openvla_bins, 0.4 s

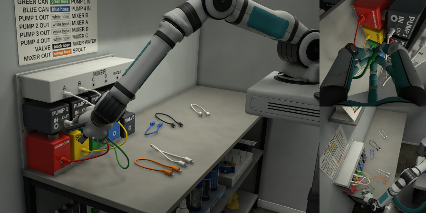R -235 79 1216, -41 31 86, 48 -73 49, 12, tips 0 -14 143, 20 -6 145, 7 10 142, -8 14 143, -16 -5 143. Base. Camera 641, 3 -96 -29

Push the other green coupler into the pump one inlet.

77 126 160 126 149 145 0 128 131 127 126 129 126 126 126 126 130 127 126 130 129 126 128 128 128
